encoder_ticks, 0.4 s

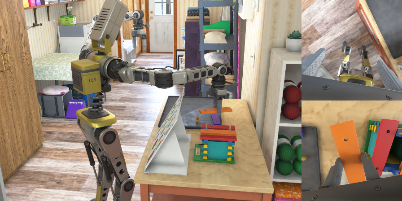R joints 120 83 -118 73 -87 92 15, 381 -587 186, 0 0 -100, -43 -90 0, 39. L joints 141 33 -109 96 -48 97 -121, 381 133 403, 0 0 -100, 0 -100 0, 110. Torso joints 471. Base. Camera -773 -1686 797, 53 78 -34, 82 -57 -3
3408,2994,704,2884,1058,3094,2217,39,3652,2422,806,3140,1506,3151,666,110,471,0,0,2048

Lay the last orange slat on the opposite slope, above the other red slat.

3419,3069,746,2779,995,3131,2236,29,3651,2421,806,3140,1505,3151,666,110,471,0,0,2048
